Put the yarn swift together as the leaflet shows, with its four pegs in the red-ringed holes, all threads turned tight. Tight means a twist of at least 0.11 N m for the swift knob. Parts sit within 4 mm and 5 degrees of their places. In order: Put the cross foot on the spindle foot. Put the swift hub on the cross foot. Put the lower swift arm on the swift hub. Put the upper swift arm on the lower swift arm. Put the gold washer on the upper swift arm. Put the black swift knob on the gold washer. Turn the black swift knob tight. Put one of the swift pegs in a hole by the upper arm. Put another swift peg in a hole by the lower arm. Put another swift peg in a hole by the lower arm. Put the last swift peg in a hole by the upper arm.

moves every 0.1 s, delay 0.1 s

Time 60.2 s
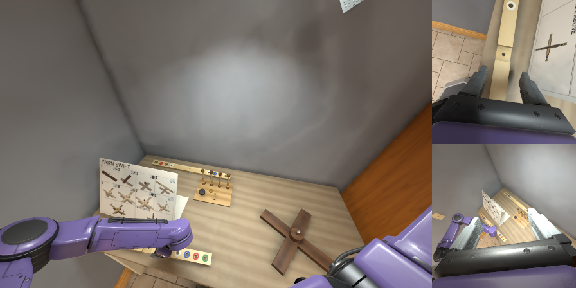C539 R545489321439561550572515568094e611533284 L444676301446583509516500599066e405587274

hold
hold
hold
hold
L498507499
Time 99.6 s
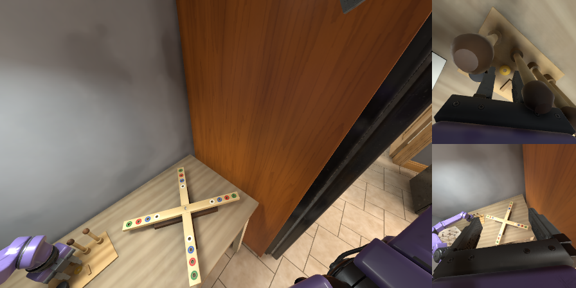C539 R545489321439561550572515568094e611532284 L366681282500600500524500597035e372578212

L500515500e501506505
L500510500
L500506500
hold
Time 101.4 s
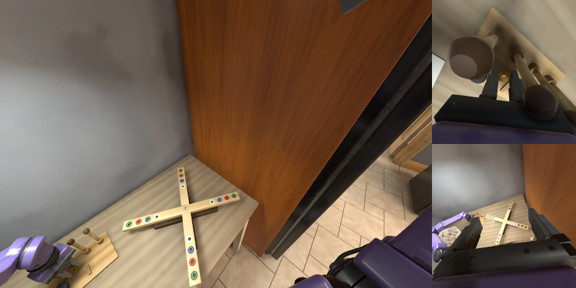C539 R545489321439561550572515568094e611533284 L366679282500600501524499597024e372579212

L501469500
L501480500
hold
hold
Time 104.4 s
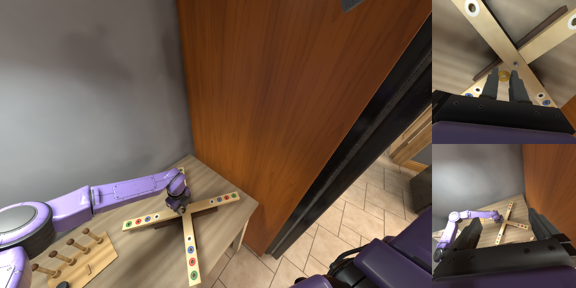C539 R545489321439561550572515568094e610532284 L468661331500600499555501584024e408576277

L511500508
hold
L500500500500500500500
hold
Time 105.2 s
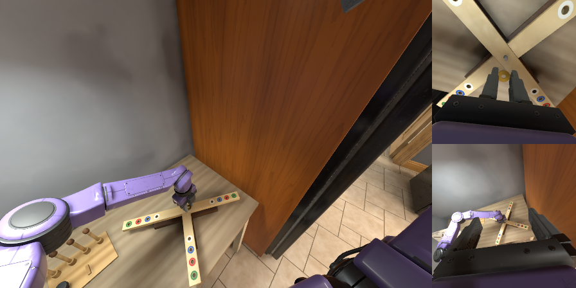C539 R545489321439561550572515568094e610532284 L471661335500600500556500583024e414578280

L486507509
L489508507
L492509506
L496510503
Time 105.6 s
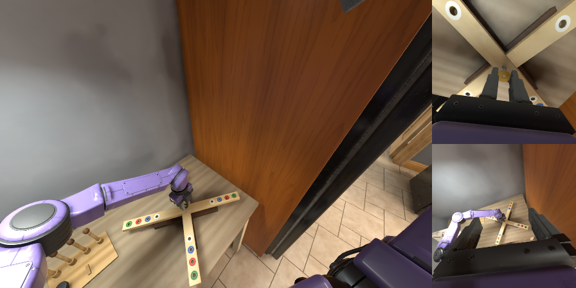C539 R545489321439561550572515568094e611532284 L467664338500600500556500583024e414579280

L498510502
L499510500
L500509500
L500507499
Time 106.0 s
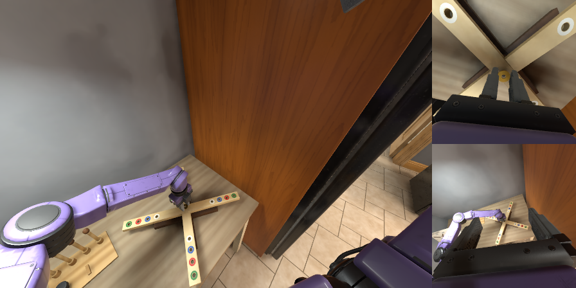C539 R545489321439561550572515568094e610532284 L466667338500600500556500583024e414581280

hold
hold
hold
L500503500
L500507500
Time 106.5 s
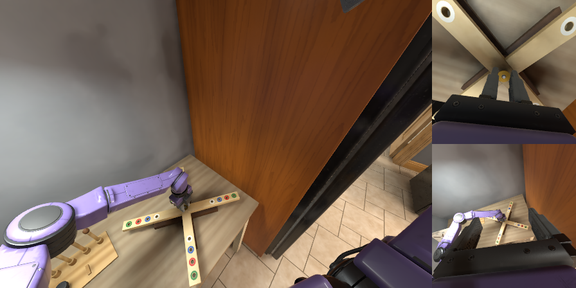C539 R545489321439561550572515568094e610532284 L466669338500600500556500583024e414582280

L500509500
L500509500
L500506500
hold
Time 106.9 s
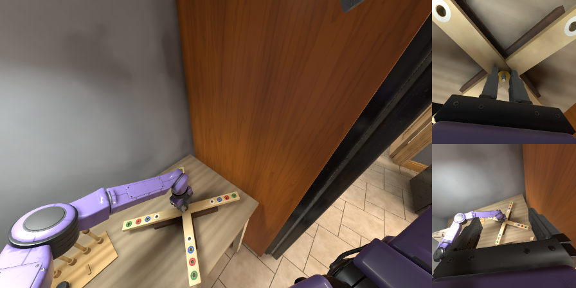C539 R545489321439561550572515568094e610532284 L466671338500600500556500583024e415583280

hold
hold
hold
L500501500500500500514
hold
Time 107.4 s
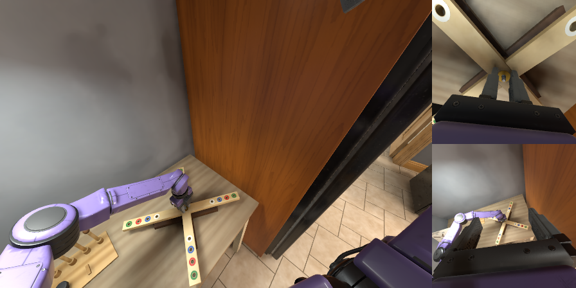C539 R545489321439561550572515568094e610532284 L466671338500600500555500583024e415584280

hold
hold
L500493500
L500478500
L500465500
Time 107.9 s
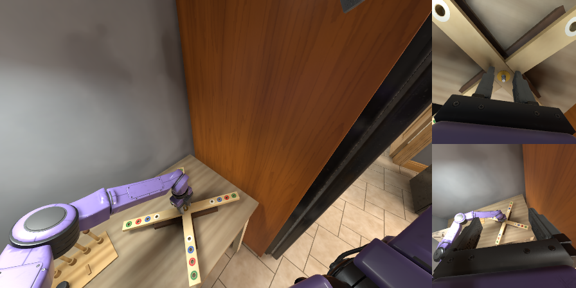C539 R545489321439561550572515568094e610532284 L466671338500600500555500583038e415584280

L500460500
L500467499
L500480500
hold
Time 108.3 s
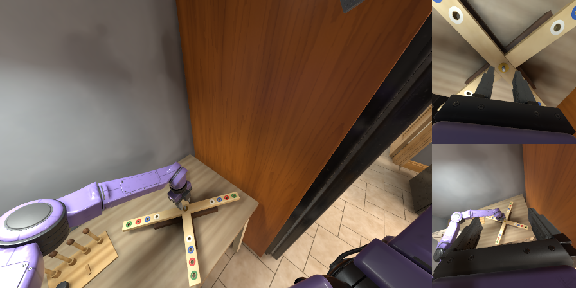C539 R545489321439561550572515568094e610532284 L466660338500600500555500583038e413577279

hold
hold
hold
hold
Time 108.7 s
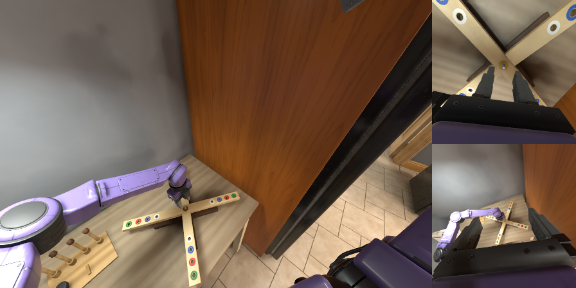C539 R545489321439561550572515568094e610532284 L466658338500600500555500583038e413576279

Le505488502
Le509477503
L500499500e515468505
Le517467504
Le521466504
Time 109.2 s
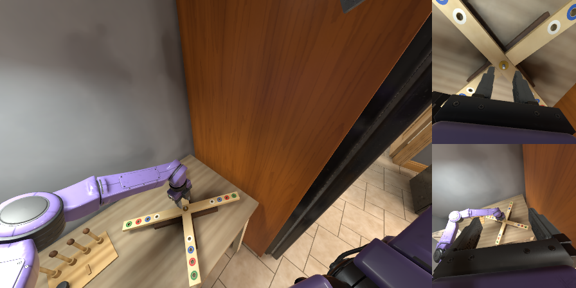C539 R545489321439561550572515568094e611532284 L466658338500600500556500583038e415571280

Le524467503
Le520475502
hold
hold
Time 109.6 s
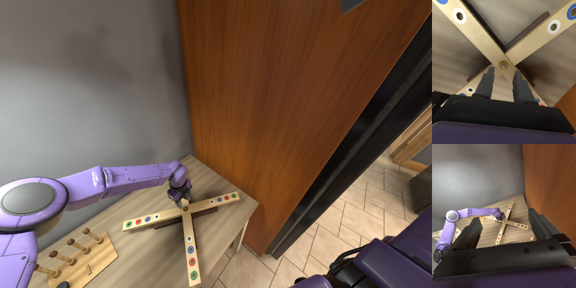C539 R545489321439561550572515568094e611533284 L466658338500600500556500583038e422560281

L499500500
hold
hold
hold
L492499487501496501500
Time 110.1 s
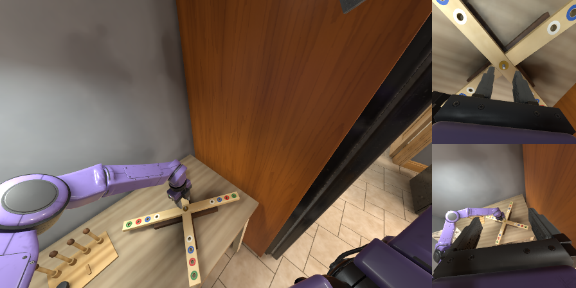C539 R545489321439561550572515568094e611532284 L466658338500600500556500583038e423559281

L484497474501492503500
L473495458502486504500
L468494449502483505503
L462494443502482506500e476464473
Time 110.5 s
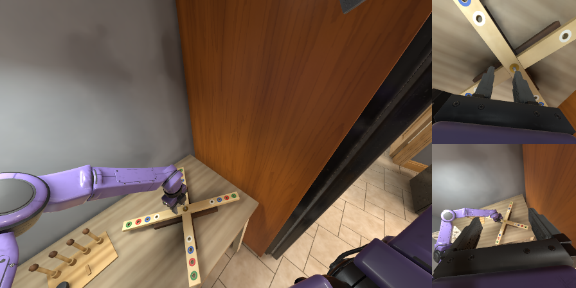C539 R545489321439561550572515568094e610532283 L461657330497600502547500588040e419554278

L460495442502482506500
L456496444502483506500
L453497447501484506503
L448498451500486505500
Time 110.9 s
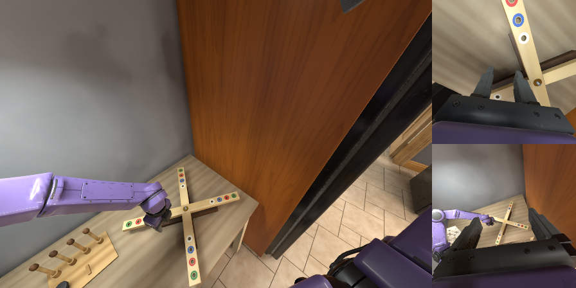C539 R545489321439561550572515568094e610532284 L447655312490599504529499596044e410543269

L445499454500488505500
L442501457500489504500e475485465
L441502459500490504504
L440502462500491504500
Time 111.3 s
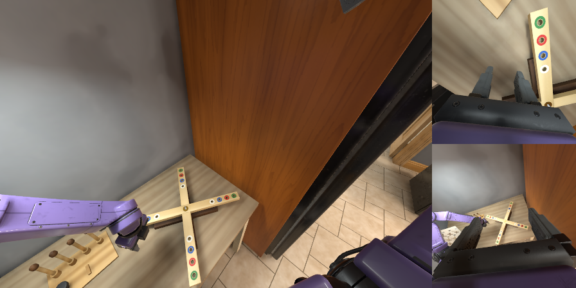C539 R545489321439561550572515568094e611532284 L430655297485599503515499599048e402537258

L439503464499491504500
L438503465499491503500
L437505467499491501503e480497459
L437506468500490500500
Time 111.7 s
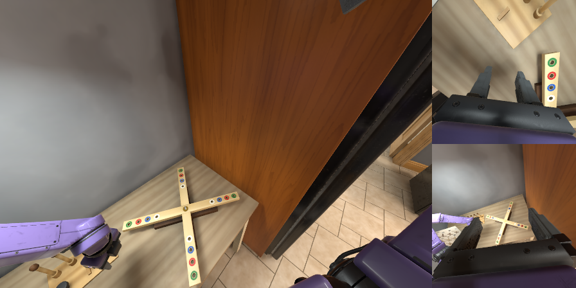C539 R545489321439561550572515568094e611533284 L410656285482598501505500600051e393534245

L436508470500488498500
L436509473500486496500
L436511476500485494500
L436514479500483492500
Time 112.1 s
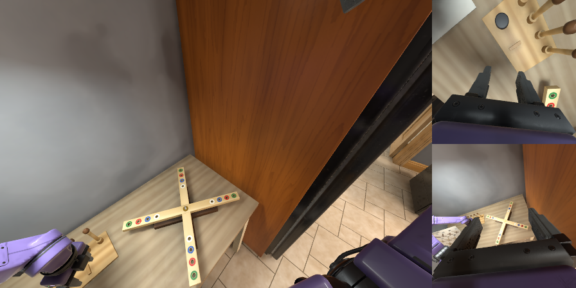C539 R545489321439561550572515568094e610532284 L390658276486599499491499600051e387535230

L438517482501483490500
L446522485502484490500
L457526488502487492500
L472530492501491495500
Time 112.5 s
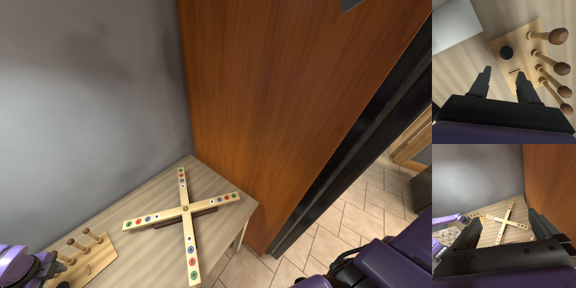C539 R545489321439561550572515568094e611532284 L370664270497600499473500596051e380544217

L486531496
L495523499
hold
hold
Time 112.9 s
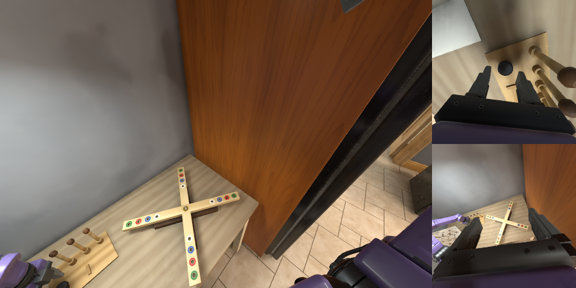C539 R545489321439561550572515568094e611532284 L365673268500600499468501595051e376554215

hold
hold
L500508501501500500500
L500515502
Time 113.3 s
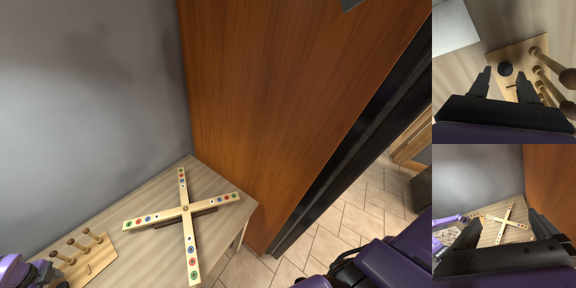C539 R545489321439561550572515568094e610532284 L365674268500600500468500595051e375554216

L500520501e496514507
L499519501e497512509
L500518500
L500517500
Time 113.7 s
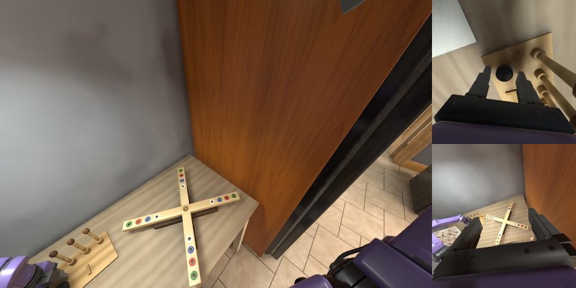C539 R545489321439561550572515568094e611533284 L365680269500600500468500595051e374558218

L500512500
hold
hold
L500500500500500500460
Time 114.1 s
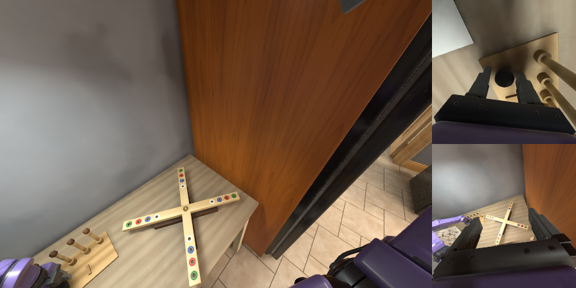C539 R545489321439561550572515568094e611533284 L365684269500600500468500595051e374561220

L500500500500500500460
L500500500500500500460
L500500500500500500490
L500498500500500500490
L500490500500500500490
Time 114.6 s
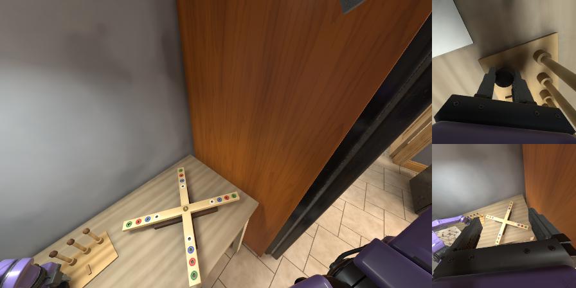C539 R545489321439561550572515568094e611533284 L365684269500600500468500595034e374561220

L500480500
L500471500
L501467500
L501469500
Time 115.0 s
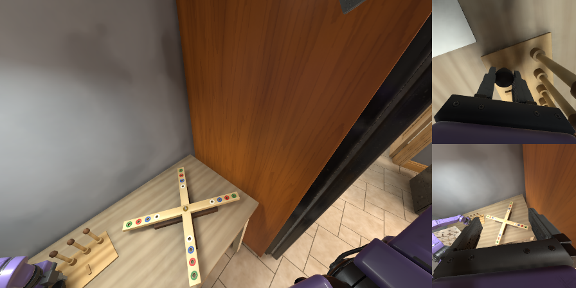C539 R545489321439561550572515568094e611533284 L365677269500600501468499595034e374558217

L500475500
L500484500
hold
hold
